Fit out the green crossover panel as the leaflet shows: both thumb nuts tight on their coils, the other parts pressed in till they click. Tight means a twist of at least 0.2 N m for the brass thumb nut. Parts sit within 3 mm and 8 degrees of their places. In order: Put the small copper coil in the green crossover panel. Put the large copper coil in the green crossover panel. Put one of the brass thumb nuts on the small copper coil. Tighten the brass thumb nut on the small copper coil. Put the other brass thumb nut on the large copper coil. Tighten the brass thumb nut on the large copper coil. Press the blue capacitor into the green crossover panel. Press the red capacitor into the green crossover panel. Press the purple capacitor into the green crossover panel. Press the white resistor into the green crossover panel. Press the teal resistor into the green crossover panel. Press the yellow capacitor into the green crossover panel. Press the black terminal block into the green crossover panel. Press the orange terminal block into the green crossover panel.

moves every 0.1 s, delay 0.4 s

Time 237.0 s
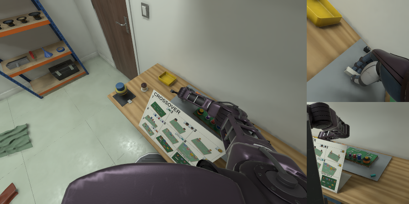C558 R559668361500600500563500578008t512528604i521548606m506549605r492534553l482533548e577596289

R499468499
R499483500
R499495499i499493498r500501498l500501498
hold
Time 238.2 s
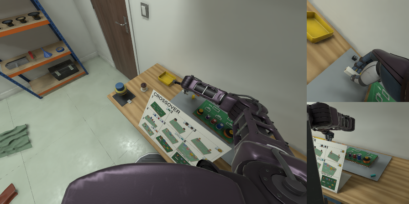C558 R560647361500600500563500578008t512528604i520547606m505548605r492535548l482535543e588587287

B486485463
B493493481
hold
hold
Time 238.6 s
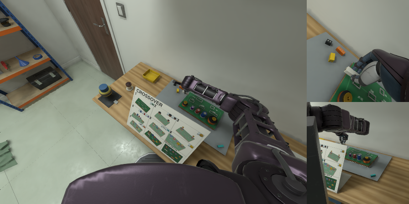C558 R559647361499600500563500578008t512528604i520547606m505548605r492536547l482535542e586587288

hold
hold
hold
hold
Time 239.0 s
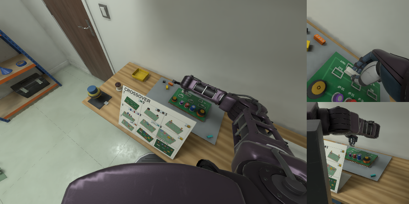C558 R559647361500600500563500578008t512528604i520547606m505548605r492536547l482535542e585587290

hold
R505498496
R513497491500499500500
R525499484
